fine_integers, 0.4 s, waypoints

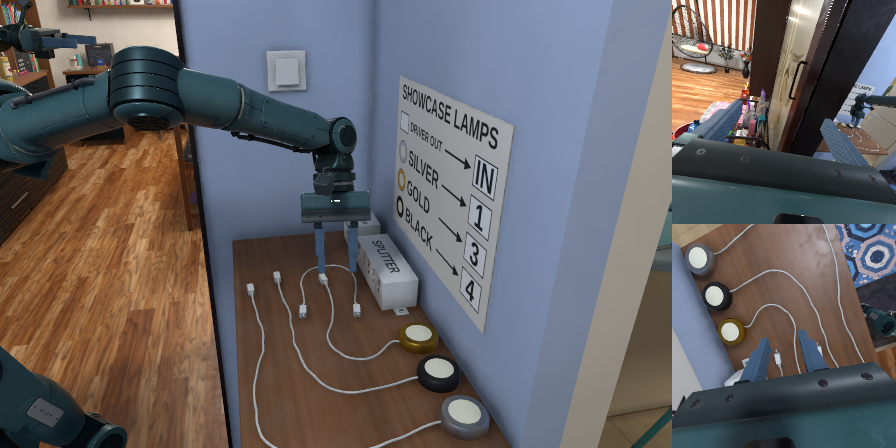R 256 -692 995, -30 -17 -94, -46 89 -1, 40. L 539 145 1296, 46 -88 -7, -89 -46 1, 110. Base. Camera -399 -995 1400, 82 38 -42, 42 -91 0
25648,-69171,99505,6646,-27184,1366,3961,53913,14533,129562,16214,-9670,15000,11000,0,0,0

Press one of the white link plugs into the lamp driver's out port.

26835,-70237,96767,6542,-27208,1323,4011,53928,14520,129563,16220,-9668,15006,11000,-7,-8,0
